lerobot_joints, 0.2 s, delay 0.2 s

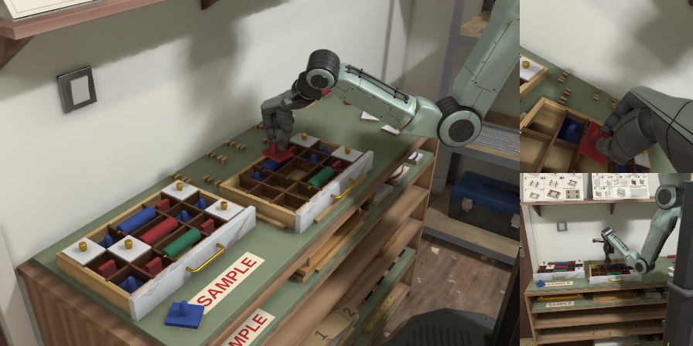R joints -13 13 106 -29 -92 42, 625 34 147, 1 -2 -100, 79 -61 2, 0, tips 19 41 148, 22 68 150, 8 54 75, -14 52 68. Torso joints 768. Base. Camera 392 1222 777, 20 -84 -51, -97 -23 -1
{"j1.pos": -12.8, "j2.pos": 12.6, "j3.pos": 106.0, "j4.pos": -28.7, "j5.pos": -91.9, "j6.pos": 42.1, "grip.pos": 0, "thumb_x.pos": 19.2, "thumb_y.pos": 41.3, "thumb_z.pos": 148.4, "index_x.pos": 21.7, "index_y.pos": 67.8, "index_z.pos": 150.3, "middle_x.pos": 8.5, "middle_y.pos": 53.7, "middle_z.pos": 75.3, "ring_x.pos": -14.2, "ring_y.pos": 52.2, "ring_z.pos": 67.6, "t1.pos": 768.1, "forward.pos": 0.0, "left.pos": 0.0, "turn_left.pos": 0.0}

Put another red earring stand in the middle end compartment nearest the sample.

{"j1.pos": -21.5, "j2.pos": 14.6, "j3.pos": 101.2, "j4.pos": -28.3, "j5.pos": -89.6, "j6.pos": 43.9, "grip.pos": 0, "thumb_x.pos": 20.9, "thumb_y.pos": 48.1, "thumb_z.pos": 146.5, "index_x.pos": 22.7, "index_y.pos": 60.5, "index_z.pos": 148.0, "middle_x.pos": 8.5, "middle_y.pos": 53.7, "middle_z.pos": 75.1, "ring_x.pos": -14.3, "ring_y.pos": 52.3, "ring_z.pos": 67.6, "t1.pos": 768.1, "forward.pos": 0.1, "left.pos": 0.0, "turn_left.pos": 0.0}
